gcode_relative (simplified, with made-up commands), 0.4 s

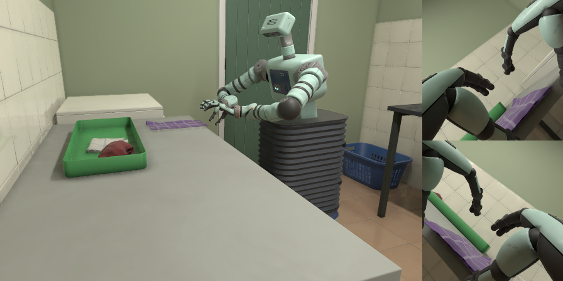R 535 -49 39, 72 34 -60, 55 25 80, 75, tips 12 -4 104, 18 83 105, 4 83 105. L 535 26 38, 73 -34 -60, -54 25 -80, 76, tips 12 5 105, 18 -84 105, 3 -83 105. Base. Camera 1030 1446 346, -32 -91 -28, -94 33 0

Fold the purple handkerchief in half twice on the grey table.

T1 G91 G1 X13.9 Y-0.3 Z-36.4 A3.0 B-6.8 C-0.2 S75.6
T2 G91 G1 X14.1 Y-0.1 Z-36.4 A-2.6 B-6.2 C0.2 S76.0
